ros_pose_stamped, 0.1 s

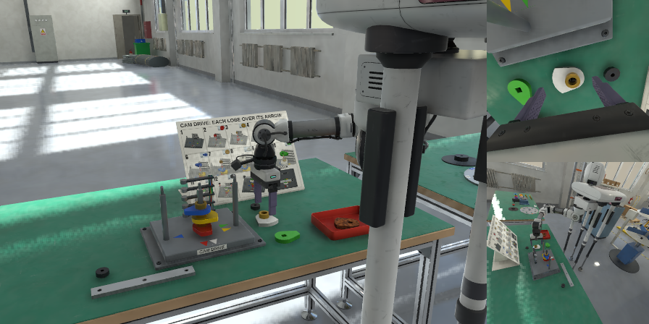R 684 -26 877, 0 0 -100, 98 -18 -1, 90. Base. Camera -263 643 1383, 81 -51 -30, -54 -84 -2
pose: {position: {x: 0.6845, y: -0.0265, z: 0.8765}, orientation: {x: -0.768, y: -0.640, z: 0.001, w: 0.003}}
gripper: {position: 0.0899}
base: {forward: 0.0000, left: 0.0000, turn_left: 0.000}

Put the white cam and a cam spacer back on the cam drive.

pose: {position: {x: 0.6848, y: -0.0263, z: 0.8561}, orientation: {x: -0.768, y: -0.640, z: 0.001, w: 0.003}}
base: {forward: -0.0001, left: -0.0001, turn_left: 0.000}
